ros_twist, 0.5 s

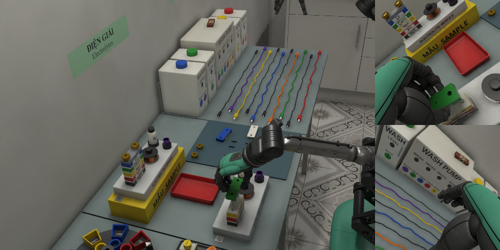R 518 -297 339, 0 0 -100, 100 0 0, 96, tips 15 -12 123, 21 106 124, 4 106 125, -13 107 122, -28 104 102. L 522 602 158, 0 -7 -100, -99 10 -1, 25, tips 15 -27 124, 21 -66 125, 4 -66 125, -12 -65 122, -28 -64 109. Base. Camera 292 1412 929, 34 -76 -56, -93 -35 -8

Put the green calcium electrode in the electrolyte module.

right_twist: {linear: {x: 0.000, y: 0.000, z: 0.000}, angular: {x: 0.00, y: 0.00, z: 0.00}}
right_gripper: {position: 0.096}
right_thumb: {thumb_x: 0.000, thumb_y: 0.000, thumb_z: 0.000}
right_index: {index_x: 0.000, index_y: 0.000, index_z: 0.000}
right_middle: {middle_x: 0.000, middle_y: 0.000, middle_z: 0.000}
right_ring: {ring_x: 0.000, ring_y: 0.000, ring_z: 0.000}
right_little: {little_x: 0.000, little_y: 0.000, little_z: 0.000}
left_twist: {linear: {x: 0.000, y: -0.002, z: -0.016}, angular: {x: 0.00, y: 0.00, z: 0.00}}
left_gripper: {position: 0.010}
left_thumb: {thumb_x: 0.000, thumb_y: 0.000, thumb_z: 0.000}
left_index: {index_x: 0.000, index_y: 0.000, index_z: 0.000}
left_middle: {middle_x: 0.000, middle_y: 0.000, middle_z: 0.000}
left_ring: {ring_x: 0.000, ring_y: 0.000, ring_z: 0.000}
left_little: {little_x: 0.000, little_y: 0.000, little_z: 0.000}
cmd_vel: {linear: {x: 0.000, y: 0.000}, angular: {z: 0.000}}
